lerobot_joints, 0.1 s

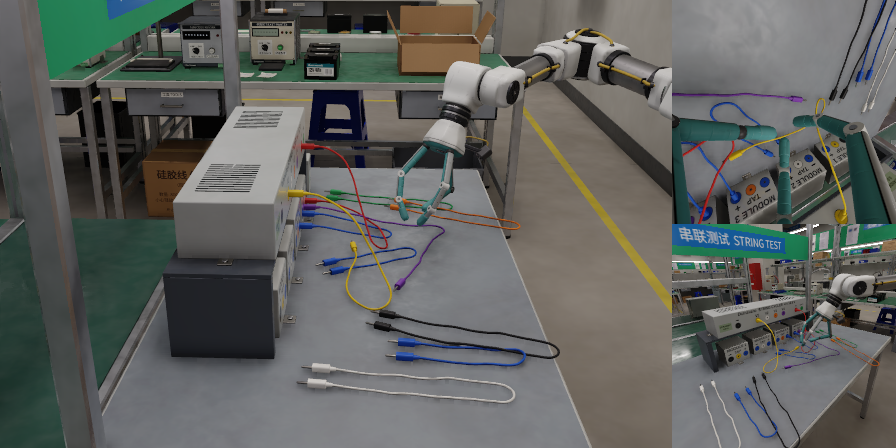R joints 117 67 -106 122 93 -54 4, 634 -200 889, 34 41 -85, 53 66 53, 25, tips 0 -16 168, 17 11 199, -17 11 200. Torso joints 223. Base. Camera 736 1152 1460, 4 -92 -40, -100 -4 0
{"j1.pos": 117.2, "j2.pos": 66.7, "j3.pos": -106.4, "j4.pos": 122.0, "j5.pos": 92.9, "j6.pos": -54.4, "j7.pos": 4.0, "grip.pos": 14, "thumb_x.pos": 0.0, "thumb_y.pos": -16.4, "thumb_z.pos": 167.6, "index_x.pos": 17.3, "index_y.pos": 10.6, "index_z.pos": 199.2, "middle_x.pos": -17.3, "middle_y.pos": 10.5, "middle_z.pos": 199.9, "t1.pos": 222.8, "forward.pos": 0.0, "left.pos": 0.0, "turn_left.pos": 0.0}

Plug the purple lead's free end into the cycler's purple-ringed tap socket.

{"j1.pos": 115.8, "j2.pos": 65.6, "j3.pos": -106.1, "j4.pos": 121.5, "j5.pos": 89.8, "j6.pos": -50.7, "j7.pos": 8.0, "grip.pos": 15, "thumb_x.pos": 0.0, "thumb_y.pos": -16.2, "thumb_z.pos": 167.8, "index_x.pos": 17.5, "index_y.pos": 10.6, "index_z.pos": 199.1, "middle_x.pos": -17.2, "middle_y.pos": 10.4, "middle_z.pos": 199.9, "t1.pos": 222.8, "forward.pos": -0.2, "left.pos": 0.0, "turn_left.pos": 0.0}
